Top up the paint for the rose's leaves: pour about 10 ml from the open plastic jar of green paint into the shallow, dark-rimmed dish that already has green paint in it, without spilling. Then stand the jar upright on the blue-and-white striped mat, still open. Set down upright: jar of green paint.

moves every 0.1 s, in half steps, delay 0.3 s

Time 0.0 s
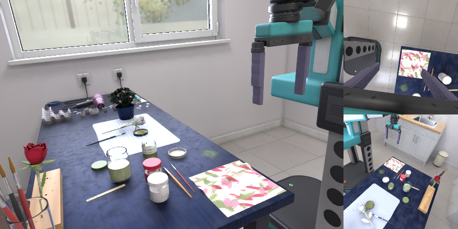C519 R562545393500600500409500458128e578482411

hold
R493506504500496500500
R481516512500490500494
R466528518500480500500
R459534523500472500496
R454536526500466500500
R450536527500464500496
R449534529500464500500
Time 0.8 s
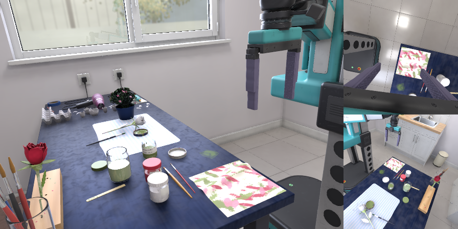C519 R555551397500600500417500444118e572486414

R449532529500464500495
R448530528500462502500
R447528530500462502496
R447528530500464500500
R447528530500464500496
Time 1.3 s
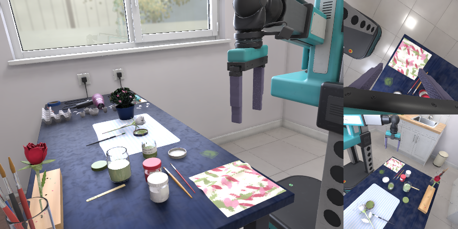C519 R543559403500600500438500421109e561494420

R445526529502464500500
R445524531501462502496
R445522531500462502500
R445520531500464500495
R443520529500464500500
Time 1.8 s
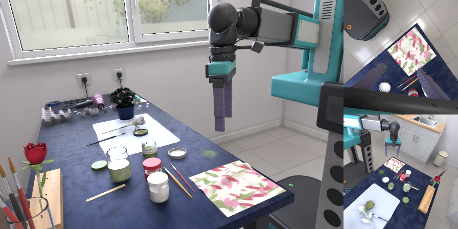C519 R527567412500600500472500404097e548500426

R443520531500464500496
R445520531500464500500
R445518531500462502496
R443518531500462502500
R443516531502464500500
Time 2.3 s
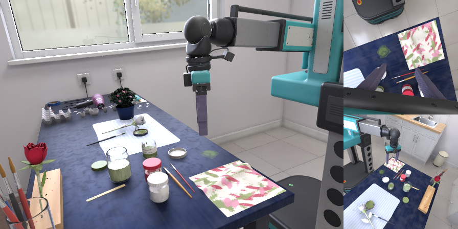C519 R512573420501600500505500400084e534505432

R443516531502464499500
R445516531501464496500
R447516532501464494500
R449514532504464491500
R450514533507466489500
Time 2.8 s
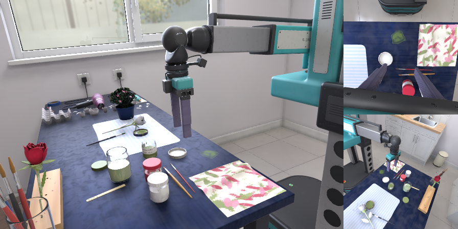C519 R498577427502600500535500406084e519509438

R450514533509466490500
R451514531509466488500
R450514533511468488500
R450514533511468490500
R450516533511468490500
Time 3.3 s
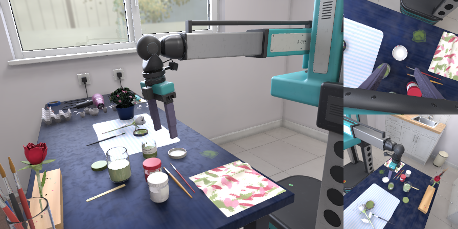C519 R484581436512599510565499424084e500512440

R458516529510474492500
R464514522507482496500
R478508515504488499500
R490502508
hold
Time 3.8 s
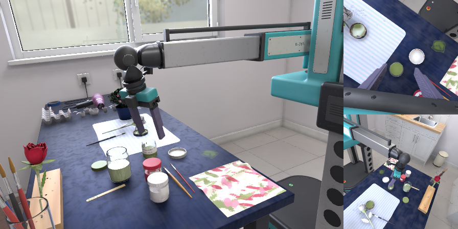C519 R472585443515597521581500441084e486517438

hold
R500504500
R500520500
R500538500
R500558498
R500572498
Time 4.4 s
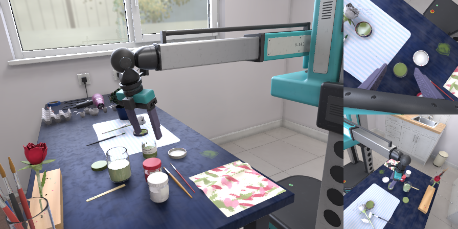C519 R472587444515597521582500442084e485519438

R500562498
R500544500
R500522500
hold
hold
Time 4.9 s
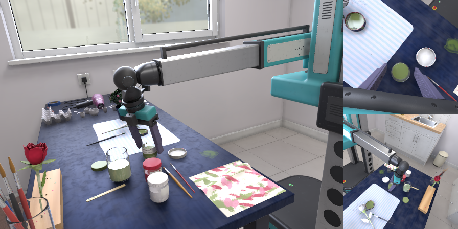C519 R472601444515597521582500442084e485532438

R500498500500500500461
hold
hold
hold
hold
hold
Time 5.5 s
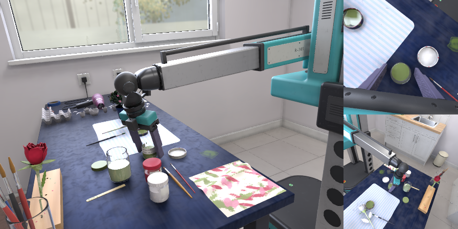C519 R472603444515597521582500442070e485533438

hold
hold
R499482506500498500500
R495462513498496500500
R488444532495490503500
R479438550490486506500
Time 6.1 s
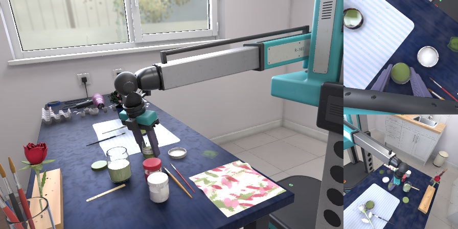C519 R472600444514597521582500443050e485532438

R472450569483482510500
R467470582476480513500
R464488586474480514500
R464496584472480514500
R464504584472480514500
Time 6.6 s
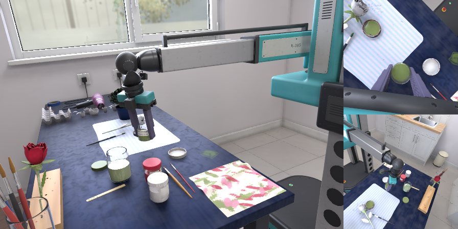C519 R466589458506599511589500454050e486520458

R466508584472482512500
R469516581473482510500
R471522575475484508500
R477524558482488506500
R486522538489492503500
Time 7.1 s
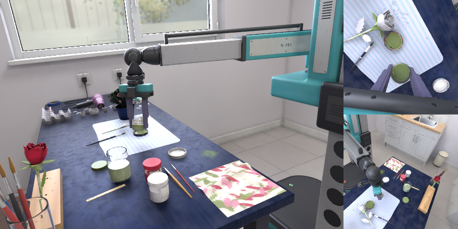C519 R457590480496599485596500471050e485521493

R494512517
R499504506498500501500
hold
hold
hold
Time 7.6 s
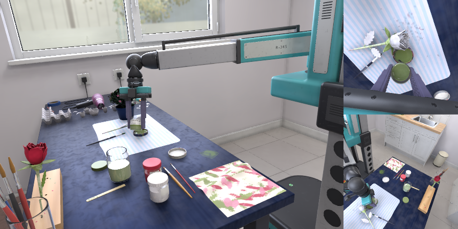C519 R453595489494597475597500477050e482526507

hold
hold
hold
hold
hold
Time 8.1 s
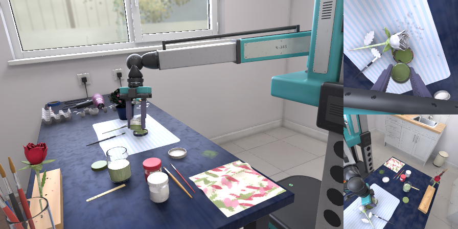C519 R453595489494597475597500477050e483526507

hold
hold
hold
hold
hold
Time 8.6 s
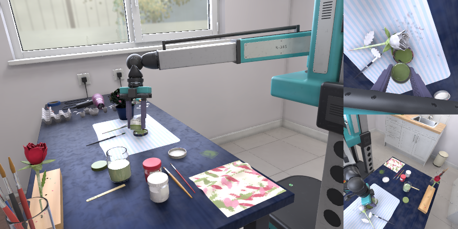C519 R453595489494597475597500477050e483526507

hold
R499500496487500503500
R500498492471500507500
R500498492465500508500
R498496491465500508500
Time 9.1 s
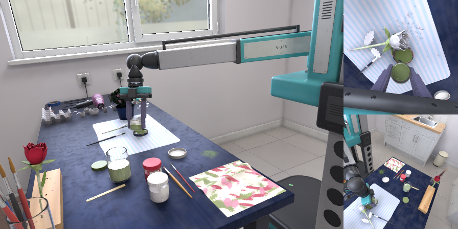C519 R453595489493596472597500477050e483527509

R498496493465500510500
R499498496465500510500
R500500498465500508500
R499500498467500508500
R498500500476500506500
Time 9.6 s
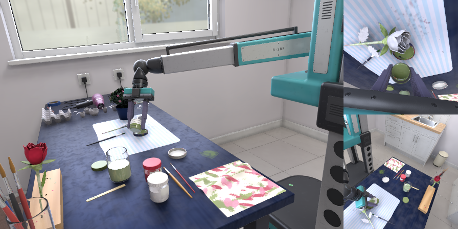C519 R453595487486581443597500477050e487536524

R500498500484500504500
hold
hold
hold
hold
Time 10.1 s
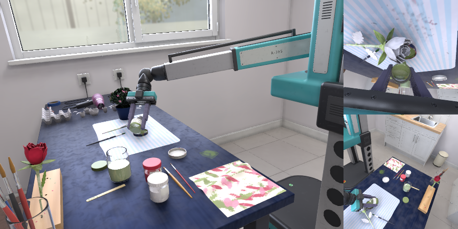C519 R453595486483568429597500477050e490544533

hold
hold
R500498500504500499500
R500498500509500498500
R500500500520500495500
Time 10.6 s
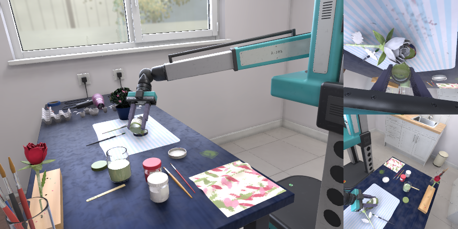C519 R453595486483568429597500477050e489544533

R501500502529500493500
R501498504533500492500
R501498504535500492500
R500500506535500490500
R500500506535500490500
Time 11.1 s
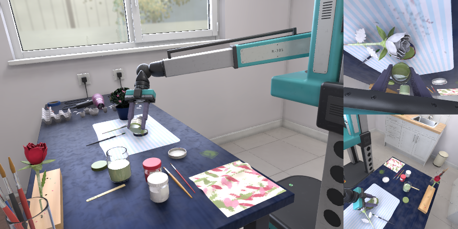C519 R453594487486581443597500477050e487535524

R502502509535500492500
R502502509533500494500
R501500504520500495500
hold
hold
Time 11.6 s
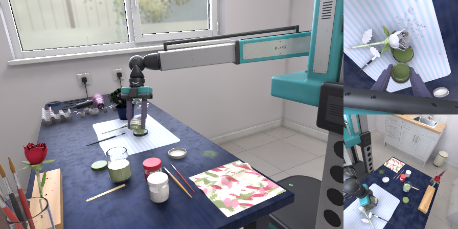C519 R453595488493596471597500477050e483527509

hold
hold
hold
hold
hold
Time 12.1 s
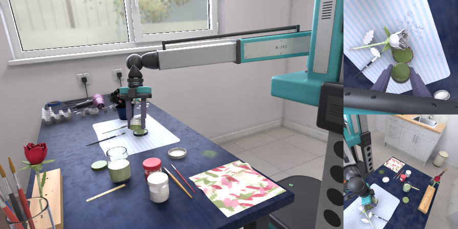C519 R453595489494596474597500477050e483527507

hold
R505490505506504500500
R510480509513508497500
R518470511520514495500
R526466513525518492500
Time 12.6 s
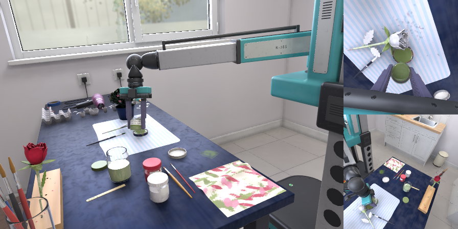C519 R454594489494597477597500475050e483526506

R534472519530520489500
R544484521530520489500
R550492523528520486500
R554498524528520486500
R554510522529520485500
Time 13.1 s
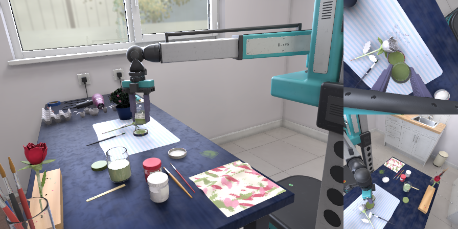C519 R463588494500600501591500459050e487518496

R552524521527520484500
R535548515517514488500
R518566509508506494500
R507560504503502497500
R502540500
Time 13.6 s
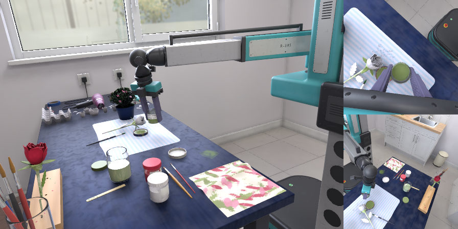C519 R475595499513597521584500445050e490524487

R500518500
hold
R500500500
hold
hold
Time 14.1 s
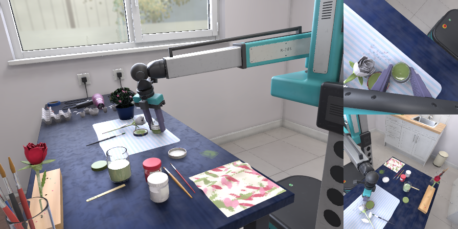C519 R475602499514597522584500445050e490533487

hold
hold
R500500500500500500526
hold
hold
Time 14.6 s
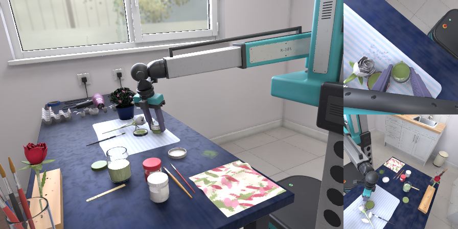C519 R475602499514597522584500445050e490533487

hold
hold
hold
R500498500
R500484500498500501500
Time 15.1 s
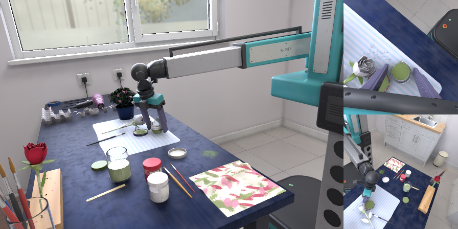C519 R475602499514597522584500445076e490533487

R500466500
R500440500495500503500
R499422498493500504500
R499412498493500504500
R498414500495500505500
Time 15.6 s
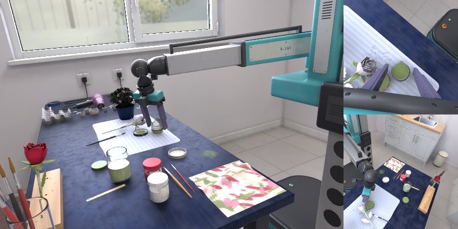C519 R475595499513597520584500445076e491527488

R499432498495500503500
R500452498
R500474500498500500500
hold
hold
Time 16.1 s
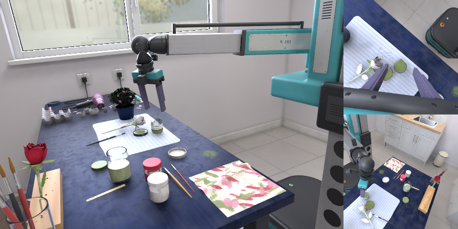C519 R475575498510598515584500445076e493509491

hold
hold
hold
hold
hold
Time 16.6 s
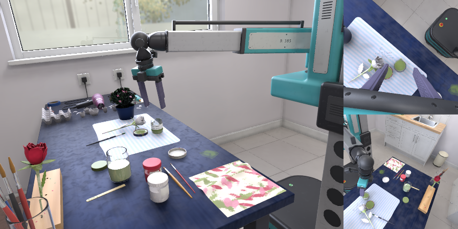C519 R475575498510598514584500445076e493508491

hold
hold
hold
hold
hold
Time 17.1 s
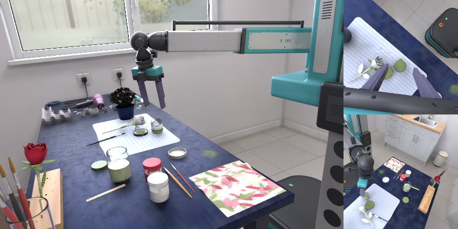C519 R475575498510598514584500445076e493508491

hold
hold
hold
hold
hold
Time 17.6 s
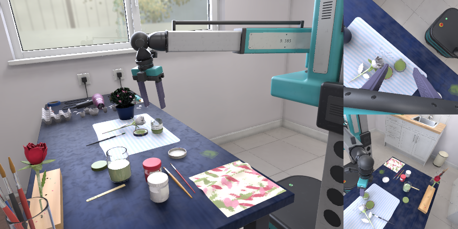C519 R475575498510598514584500445076e493508491

done
